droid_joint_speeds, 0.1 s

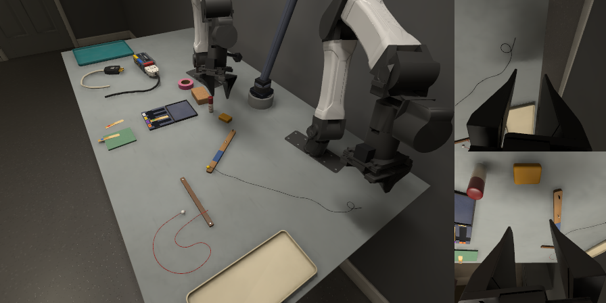R joints 65 0 106 54 99 37, 199 -10 962, 28 22 -93, -45 89 8, 50. L joints -53 -25 128 60 91 -73, 153 502 962, 15 25 -96, 32 91 28, 35. Camera 624 506 1381, -46 -52 -72, -76 65 2

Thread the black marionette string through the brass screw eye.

done
